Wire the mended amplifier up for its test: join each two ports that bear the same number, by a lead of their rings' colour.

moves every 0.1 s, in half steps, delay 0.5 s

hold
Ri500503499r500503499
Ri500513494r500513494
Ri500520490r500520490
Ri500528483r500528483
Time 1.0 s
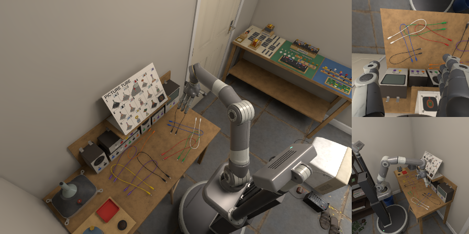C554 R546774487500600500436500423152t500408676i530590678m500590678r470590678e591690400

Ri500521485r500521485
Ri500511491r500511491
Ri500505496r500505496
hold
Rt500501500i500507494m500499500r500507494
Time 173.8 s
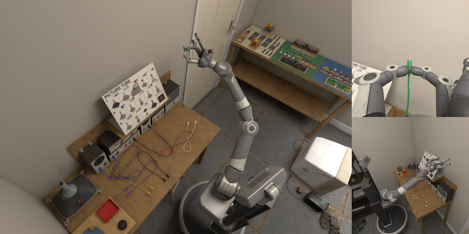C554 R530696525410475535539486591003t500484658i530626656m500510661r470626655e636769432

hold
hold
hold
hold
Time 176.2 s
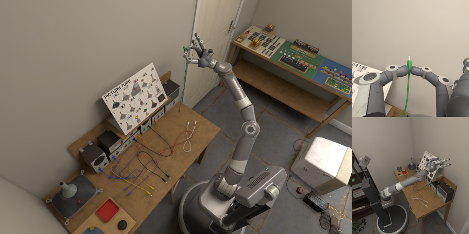C554 R531696525410475535539486591003t500484658i530626656m500510661r470626655e633756422

R500514500e499492490
R500526500e512500495
R500534500e519504497
R500530500e517504498
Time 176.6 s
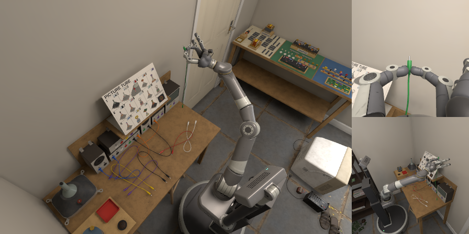C554 R530696525410475535539486591003t500484658i530626656m500510661r470626655e629752418

R500522500e513504499
R499516499e508504500
R499516499e508502500
R500514500e508502500
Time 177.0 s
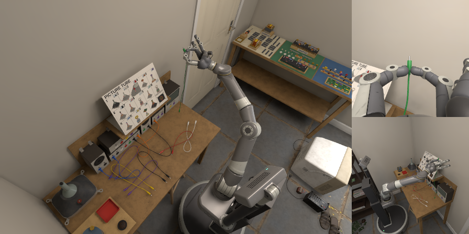C554 R530701525410475535539486591003t500484658i530626656m500510661r470626655e629750415

R501514501e507502502
R500514500e506504500
R499512499e506504500
R499512499e506502500
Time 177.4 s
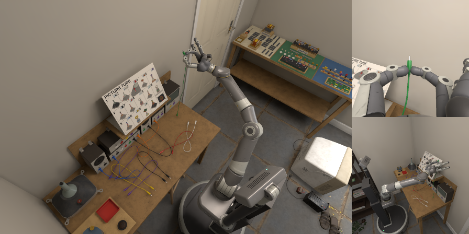C554 R530705525410475535539486591003t500484658i530626656m500510661r470626655e632750415

R500514500
R501514499
R501514499
R495512491
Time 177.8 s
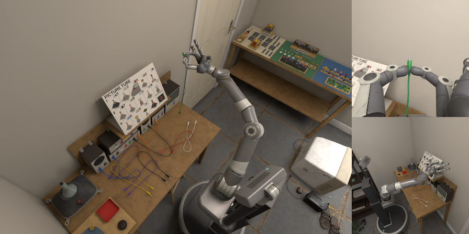C554 R530709525410475535539486591003t500484658i530626656m500510661r470626655e634751415

R488510481
R478520464497502494500
R468534453496506487500
R457546444494508481500
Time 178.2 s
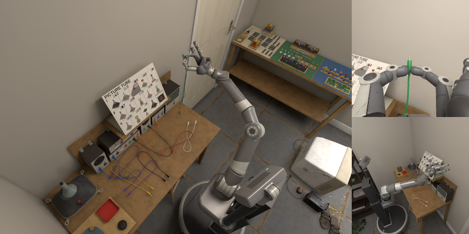C554 R531712525410475535539486591003t500484658i530626656m500510661r470626655e636752415

R451552444492508477500
R450552443491508476500
R450554443491508476500
R452554441490510477500
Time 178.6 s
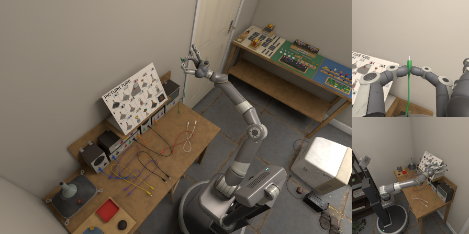C554 R527716520410478537540486591003t500484658i530626656m500510661r470626655e638750412

R453556443491510481500e458464433
R453560443495506486500e485482460
R458564446496504490500e509498483
R463568447496504493500e525508501
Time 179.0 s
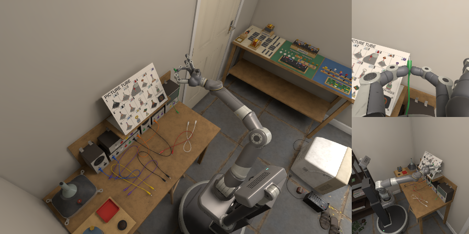C554 R517728507410495543544484589003t500484658i530626656m500510661r470626655e635741398

R464570446496506493500
R468572451496508490500
R469570455495508488500e549546569
R469572455495510488500e526536561
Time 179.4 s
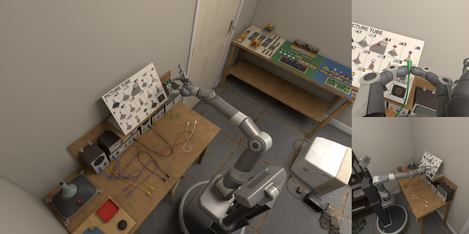C554 R507741495413509549547483587003t500484658i530626656m500510661r470626655e628733385

R468576453493512487500e490508525
R465574450492512486500e467486500
R467576455491512484500
R466576458492512483500
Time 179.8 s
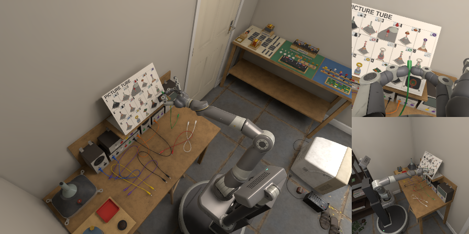C554 R500755485416514553550482585003t500484658i530626656m500510661r470626655e638738390

R464576455491512484500
R465576456491510484500
R464576457491510484500
R465568459491510487500e421476467
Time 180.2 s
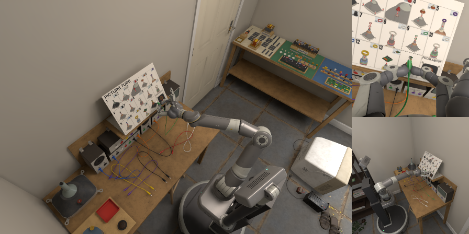C554 R492773473424526559556482581003t500484658i530626656m500510661r470626655e639743399

R466560463491508487500e430484474
R472556469492506488500e441492489
R469554469492506488500e456508529
R470554470493506487500e467524565
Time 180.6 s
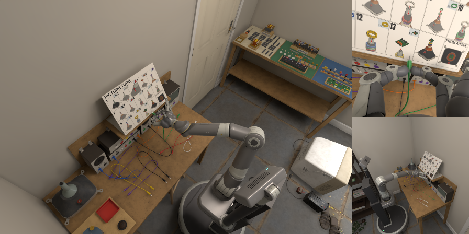C554 R485790464432539563560480577003t500484658i530626656m500510661r470626655e624735393

R470560470491506487500e465536583
R463566466491506487500e449538571
R458570463491504487500e433532551
R455572460489504485500e425532539
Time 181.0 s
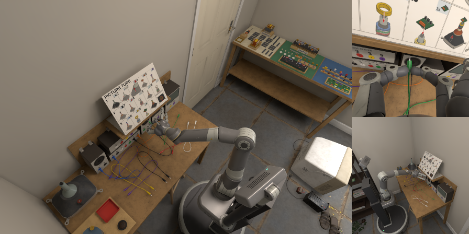C554 R479802457439547564563479575003t500483659i530626656m500510661r470626655e609732388

R455572463489504485500e421538538
R452574465491504487500e419544533
R450574467491504487500e419546531
R449574471491502487500e420552528
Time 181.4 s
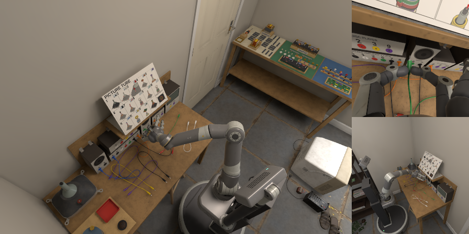C554 R471818449448557563564477573003t500483659i530626656m500510661r470626655e599738403

R450572478492502488500e424554524
R452566487493500490500e433554521
R459556497495500491500
R473538506
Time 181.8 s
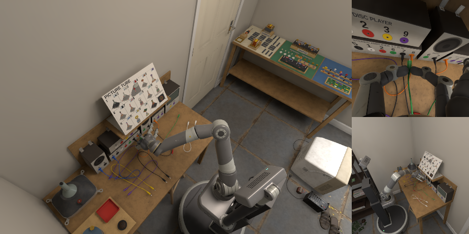C554 R461835440457567560564476573003t500483659i530626656m500510661r470626655e582747411

R486520508
R496506504
hold
hold
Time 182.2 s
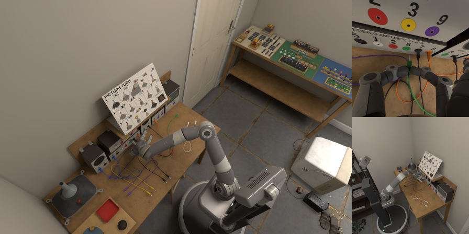C554 R450850436465574557563474573003t500483659i530626656m500510661r470626655e565759416

hold
hold
R497498503
R493498507
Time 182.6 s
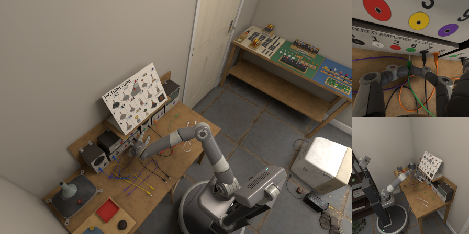C554 R447854437465575556563474573003t500483659i530626656m500510661r470626655e560763418

R494500508499500501500
R494500508
R494498508
R493500507499500499500
R493500507
R493500507
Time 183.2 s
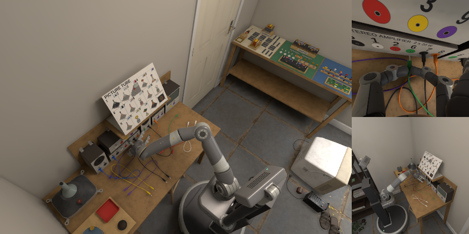C554 R446854438465575556563474573003t500483659i530626656m500510661r470626655e559764418

R494500505
R494498505
hold
R495498507
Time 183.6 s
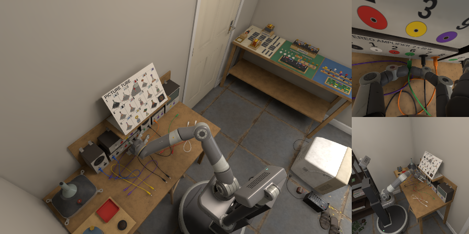C554 R445854440465575556563475574003t500483659i530626656m500510661r470626655e559765419

hold
hold
R500498503
R504498499
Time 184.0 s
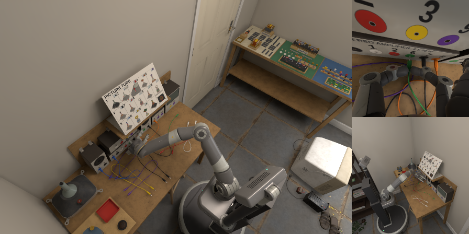C554 R444854440466576555563475574003t500483659i530626656m500510661r470626655e558766419

R506504497
R504510499
R501508501
R499502501
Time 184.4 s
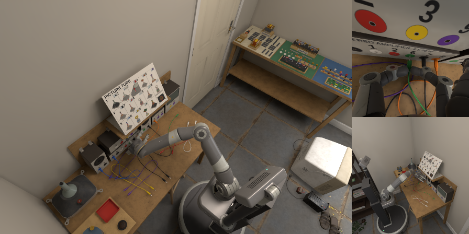C554 R444854441465576555563475574003t500483659i530626656m500510661r470626655e558766419

R497498503
R496500504e497508506
R496500504e497510506
R496500504
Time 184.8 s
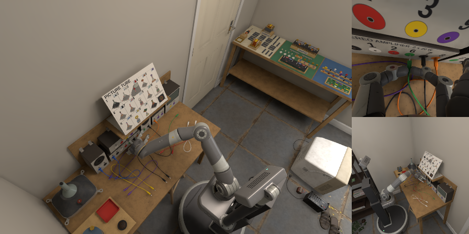C554 R445855440465576556563475574003t500483659i530626656m500510661r470626655e559765419

hold
R498500504
hold
hold
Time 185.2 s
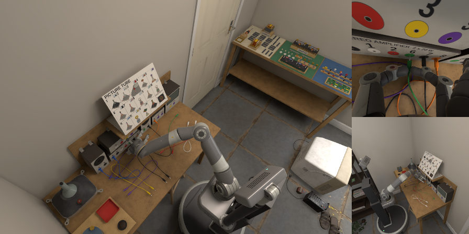C554 R444855441465576556563475574003t500483659i530626656m500510661r470626655e558766419

R499498501
R497496503
R497494503
R497494503
R497494503
R497494503
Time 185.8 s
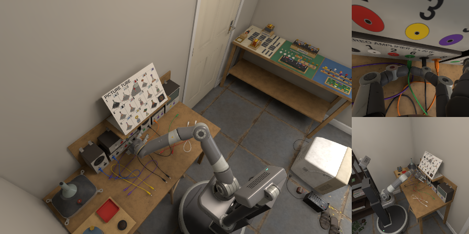C554 R444855441465576555563475574003t500483659i530626656m500510661r470626655e558767420

hold
R497496503
hold
hold
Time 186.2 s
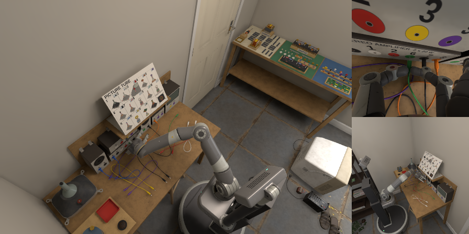C554 R443855441466576555563475574003t500483659i530626656m500510661r470626655e558767420

R494496508
R492496512
R492500512
R495498513
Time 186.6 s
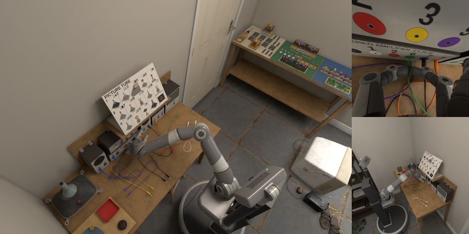C554 R443854441466576555563475574003t500483659i530626656m500510661r470626655e558767419

hold
R495498510501502501500
hold
hold
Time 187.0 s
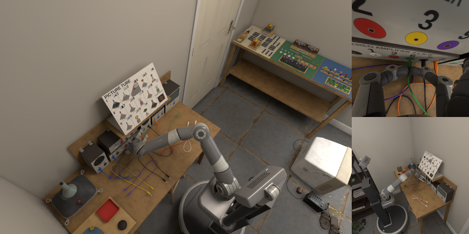C554 R443854442465576555563475574003t500483659i530626656m500510661r470626655e558767419

R495500513
hold
R494500514
hold
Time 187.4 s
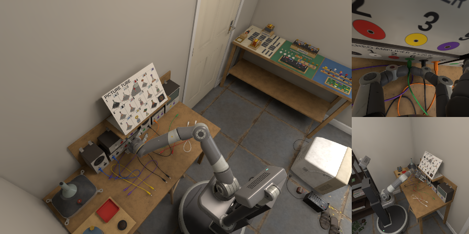C554 R442854442465576555562475574003t500483659i530626656m500510661r470626655e557767419

hold
R495500510t500518487m500472479
R497500506t500507496m500489494
R500498503t500499500m500501500
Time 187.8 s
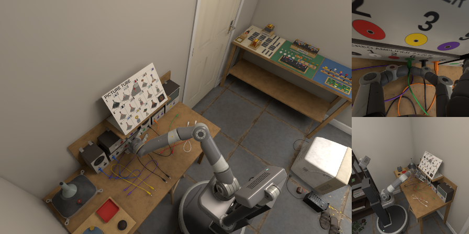C554 R442854442465576555563475574003t500483659i530626656m500510661r470626655e557767419

R500498500t500498500m500502500
Rt500496500m500504500
Rt500495500m500505500
R502492496t500493500i500500501m500510500
R505482490500498503500t500496499r500499501
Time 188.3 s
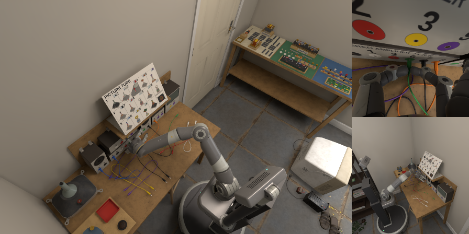C554 R442854442465576556563475573003t500483659i530626656m500510661r470626655e557767419

R508468485500496508500t500498499i500499501
R511458482498496510500t500500499m500502499r500499501e531474499
R508464485498496507500
R505478490500498506500t500501500
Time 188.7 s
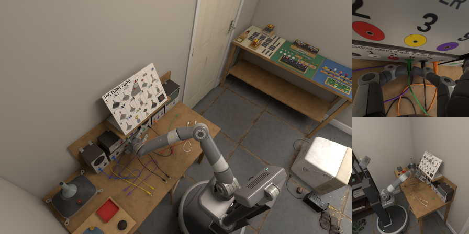C554 R442854442465575556563475573010t500480659i530626656m500513661r470626655e557767419

R503490494
R501496499
hold
hold
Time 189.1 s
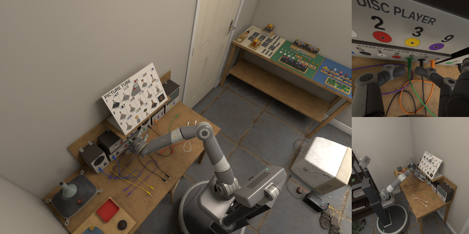C554 R444846439460574554563479575021t500476658i530625657m500521660r470625656e562762418

Rm500501501
Rt500492508m500508508
Rt500471519m500529518
Rt500449520m500547519
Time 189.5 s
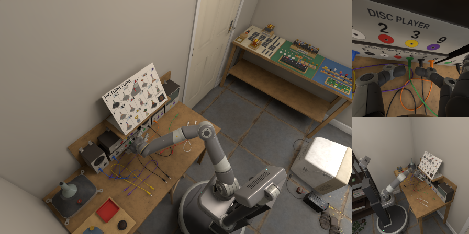C554 R444844438458573554563480575020t500477658i530625656m500521660r470625656e564760418

Rt500444511m500554510
Rt500456500
Rt500474496m500524497
hold
hold
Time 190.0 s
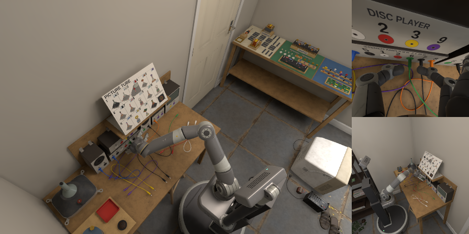C554 R444844438458573554563480575039t500469667i530625656m500531669r470625656e564760418

Rt500504500m500501498
Rm500491502
Rt500525508m500477507
Rt500535509m500477506
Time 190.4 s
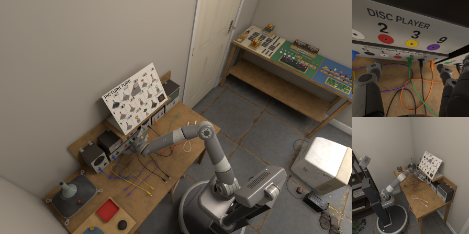C554 R444844438458573554563480575144t500415678i530625656m500583680r470625656e564760418

Rt500533507m500476505
Rm500476503
Rt500513500m500476501
Rt500511499m500478500
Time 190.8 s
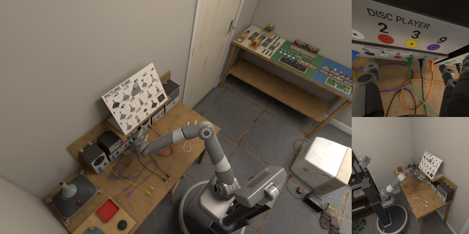C554 R444844438458573554563480575149t500413677i530625656m500586679r470625656e564760418

Rt500511498m500484498
Rt500514497m500488498
Rt500515495m500491497
Rt500515495m500492497
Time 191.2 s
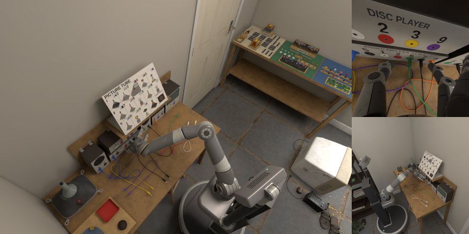C554 R444844438458573554563480575086t500446685i530625656m500555686r470625656e564760418

Rt500519494m500485495
R500502503t500511495m500490495
R498508504m500494497
R497518508
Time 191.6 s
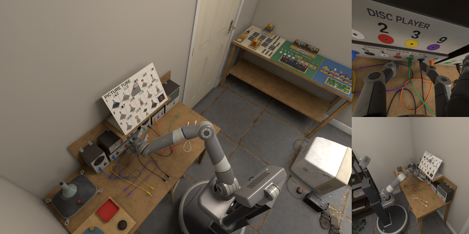C554 R444844438458573554563480575052t500459683i530625656m500534684r470625656e564760418

R494526511
R495528513
R497530508
R500522506
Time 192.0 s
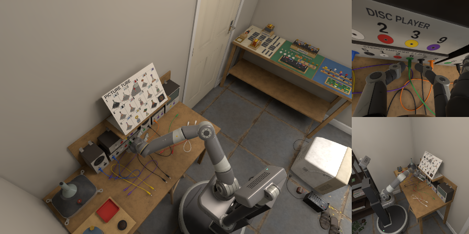C554 R444844438458573554563480575022t500476677i530625656m500521679r470625656e564760418

R501512501
R503506500
R500502500
hold
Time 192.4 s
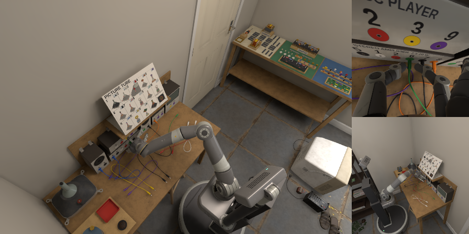C554 R443850440458573554563480575020t500477676i530625656m500520678r470625656e562763419

hold
hold
Rt500504500m500495500
hold
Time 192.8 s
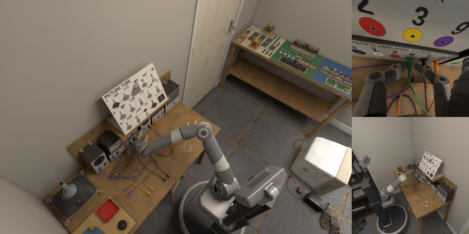C554 R443853441458573554563480575020t500477676i530625656m500520678r470625656e562764420

Rt500504500m500495500
Rt500504500m500495500
Rt500504500m500495500
Rt500499500m500495500
Rt500506497i500498502m500489495r500498502
Rt500520491i500494505m500469483r500494505
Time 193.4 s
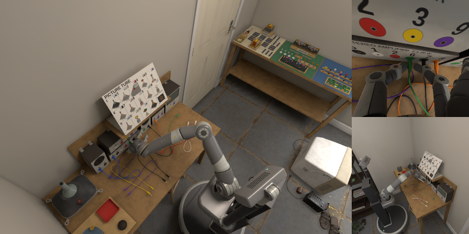C554 R443853441458573554563480575014t500480676i530625656m500517678r470625656e562764420

Rt500533482i500493506m500454468r500493506
Rt500536480i500492506m500452464r500493506
Rt500535480i500492506m500451464r500492506
Ri500492506r500492506
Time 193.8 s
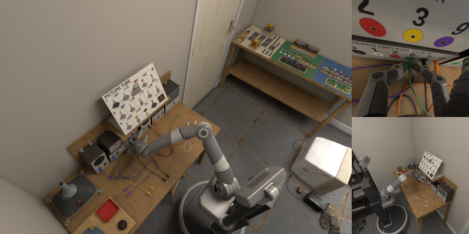C554 R443853441458573554563480575009t500482676i530625656m500514679r470625656e562764420

Ri500492505m500450463r500492506
Ri500492505r500492505
Ri500492505r500492505
Ri500514489r500515488
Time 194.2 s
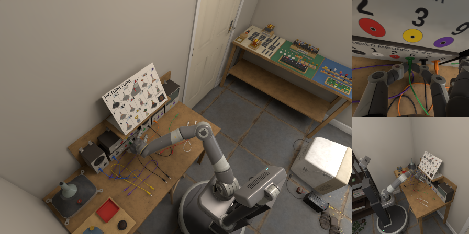C554 R443853441458573554563480575004t500484675i530618662m500511677r470619662e562765420

Ri500519484
Ri500519484r500517486
Rr500508493
Ri500501499
